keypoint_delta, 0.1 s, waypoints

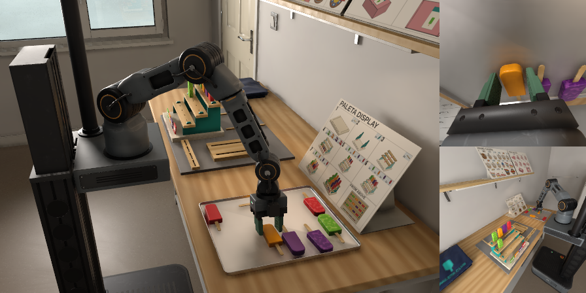R 135 748 950, 4 99 -16, 97 0 25, 48. Base. Camera 775, -1 45 89, 100 1 0

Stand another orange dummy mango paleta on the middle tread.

R500503500501500499501500500 B500500501
